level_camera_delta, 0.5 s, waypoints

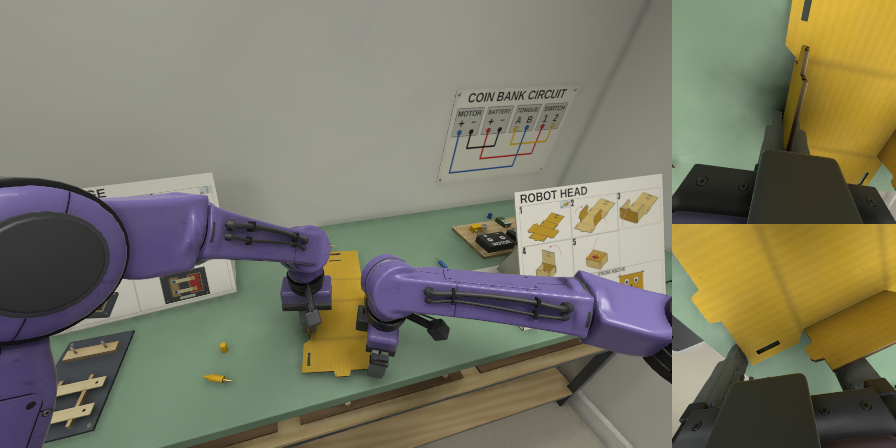R 82 502 319, 0 99 16, 19 -16 97, 92. L -56 504 370, 0 100 0, 100 0 3, 7. Base. Camera 525, 0 55 83, 100 0 0

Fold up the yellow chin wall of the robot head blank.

R499479512494501500499 L501508498499502500494 B500500500
